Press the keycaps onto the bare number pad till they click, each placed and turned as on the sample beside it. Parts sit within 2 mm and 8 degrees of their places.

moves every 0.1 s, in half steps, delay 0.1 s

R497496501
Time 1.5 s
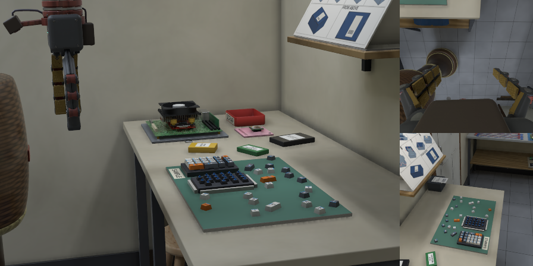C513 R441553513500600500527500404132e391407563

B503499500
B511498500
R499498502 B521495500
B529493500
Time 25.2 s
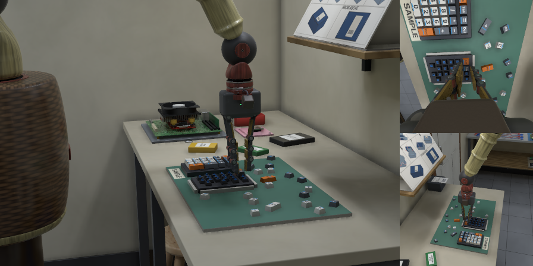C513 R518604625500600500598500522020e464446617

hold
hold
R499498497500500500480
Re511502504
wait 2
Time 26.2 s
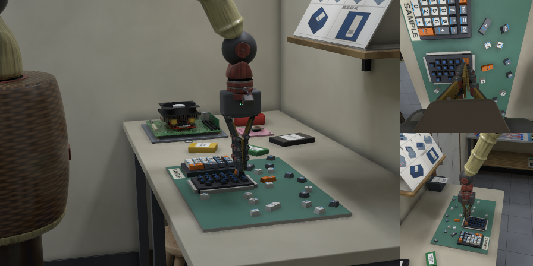C513 R518604625500600500598500522000e464445617

R497500501
R497504501
R497512501
R497518501
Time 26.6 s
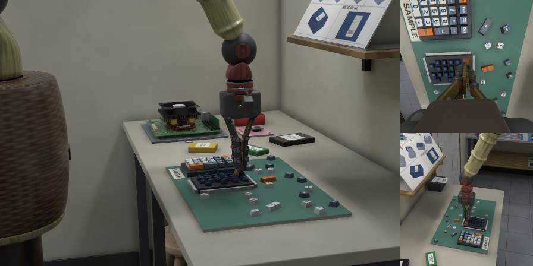C513 R518605625500600500598500522000e464446617

R498518499
R498522499
R498526499
hold
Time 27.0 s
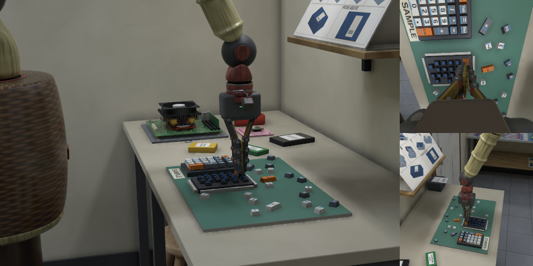C513 R518606625500600500598500522000e465447617

hold
hold
R496514499501500498518
R496502499
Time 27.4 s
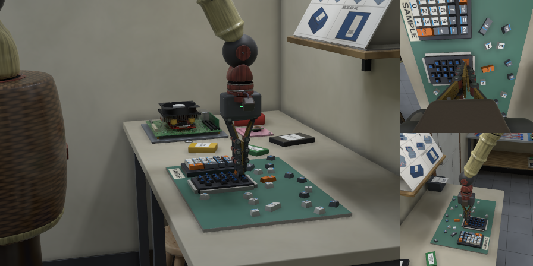C513 R518606625499600500598501522000e466448617

R496486499
R503474499
R526472498499494497500
R556482496499484496500
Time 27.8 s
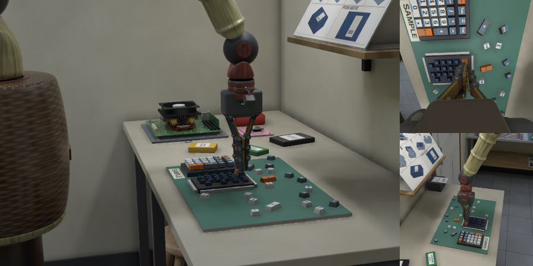C513 R520603625500600500597500523000e464445617

R596496492500474494500
R620508490502466494500
R623516491501464492500
R606524492501464492500
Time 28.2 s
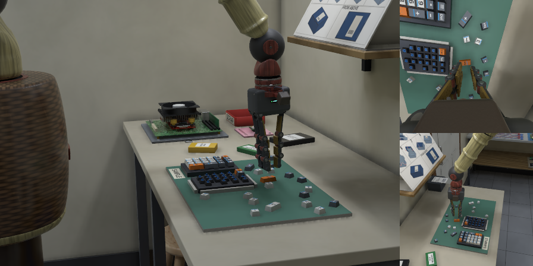C513 R543604624503600501590497543024e472456615

R573524495500472494500
R546522496500482494500
R520516498
R505510498
